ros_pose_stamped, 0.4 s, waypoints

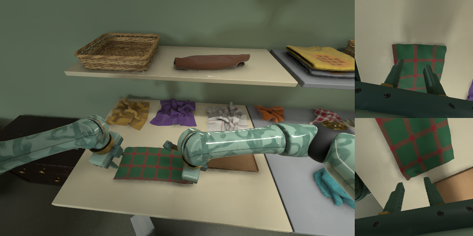R 355 -20 908, 14 0 -99, 98 -14 13, 42. L 371 263 908, 12 -1 -99, 98 -14 12, 42. Base. Head 6 46. Camera 136 8 1406, 69 7 -72, 10 -100 0
right_pose: {position: {x: 0.3546, y: -0.0198, z: 0.9077}, orientation: {x: 0.752, y: 0.655, z: 0.051, w: 0.045}}
right_gripper: {position: 0.0416}
left_pose: {position: {x: 0.3712, y: 0.2628, z: 0.9077}, orientation: {x: 0.754, y: 0.654, z: 0.044, w: 0.044}}
left_gripper: {position: 0.0421}
base: {forward: 0.0000, left: 0.0000, turn_left: 0.000}
head: {pan: 0.098, tilt: 0.800}

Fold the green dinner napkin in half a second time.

right_pose: {position: {x: 0.3500, y: 0.0193, z: 0.9024}, orientation: {x: 0.873, y: 0.482, z: 0.061, w: 0.032}}
left_pose: {position: {x: 0.4201, y: 0.2195, z: 0.9050}, orientation: {x: 0.877, y: 0.479, z: 0.024, w: 0.020}}
